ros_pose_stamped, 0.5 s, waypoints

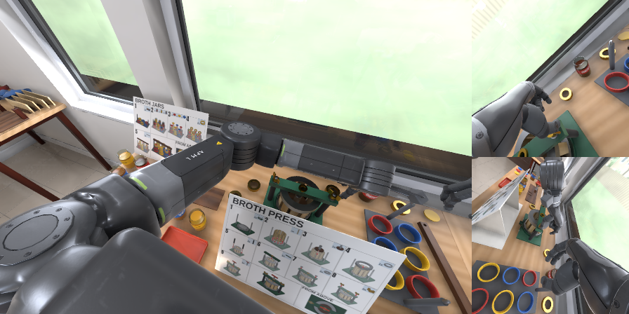R 473 -376 292, 0 0 -100, 21 98 0, 31, tips 15 23 124, 23 69 125, 7 70 125, -10 40 66, -21 39 59. L 493 -155 184, 0 0 -100, -100 4 0, 23, tips 15 -23 124, 15 -78 125, 6 -44 74, -10 -40 66, -22 -39 59. Base. Head 27 48. Camera 64 32 685, 59 31 -75, 46 -89 0
right_pose: {position: {x: 0.4731, y: -0.3762, z: 0.2915}, orientation: {x: -0.107, y: -0.994, z: -0.002, w: 0.001}}
right_gripper: {position: 0.0312}
right_thumb: {thumb_x: 0.0147, thumb_y: 0.0235, thumb_z: 0.1240}
right_index: {index_x: 0.0235, index_y: 0.0694, index_z: 0.1252}
right_middle: {middle_x: 0.0067, middle_y: 0.0700, middle_z: 0.1248}
right_ring: {ring_x: -0.0098, ring_y: 0.0403, ring_z: 0.0658}
right_little: {little_x: -0.0214, little_y: 0.0389, little_z: 0.0595}
left_pose: {position: {x: 0.4932, y: -0.1547, z: 0.1838}, orientation: {x: 0.692, y: -0.722, z: 0.002, w: 0.000}}
left_gripper: {position: 0.0231}
left_thumb: {thumb_x: 0.0150, thumb_y: -0.0226, thumb_z: 0.1240}
left_index: {index_x: 0.0146, index_y: -0.0777, index_z: 0.1253}
left_middle: {middle_x: 0.0064, middle_y: -0.0436, middle_z: 0.0738}
left_ring: {ring_x: -0.0100, ring_y: -0.0401, ring_z: 0.0660}
left_little: {little_x: -0.0215, little_y: -0.0392, little_z: 0.0592}
base: {forward: 0.0000, left: 0.0000, turn_left: 0.000}
head: {pan: 0.474, tilt: 0.839}

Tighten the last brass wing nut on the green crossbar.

right_pose: {position: {x: 0.4727, y: -0.3758, z: 0.2920}, orientation: {x: -0.108, y: -0.994, z: -0.002, w: 0.000}}
right_gripper: {position: 0.0307}
right_thumb: {thumb_x: 0.0149, thumb_y: 0.0235, thumb_z: 0.1239}
right_index: {index_x: 0.0234, index_y: 0.0691, index_z: 0.1253}
right_little: {little_x: -0.0209, little_y: 0.0389, little_z: 0.0592}
left_pose: {position: {x: 0.4772, y: -0.1178, z: 0.1828}, orientation: {x: 0.698, y: -0.716, z: 0.002, w: 0.001}}
left_gripper: {position: 0.0325}
left_thumb: {thumb_x: 0.0168, thumb_y: -0.0137, thumb_z: 0.1245}
left_index: {index_x: 0.0146, index_y: -0.0779, index_z: 0.1253}
left_middle: {middle_x: 0.0064, middle_y: -0.0435, middle_z: 0.0736}
left_ring: {ring_x: -0.0101, ring_y: -0.0408, ring_z: 0.0653}
left_little: {little_x: -0.0208, little_y: -0.0393, little_z: 0.0586}
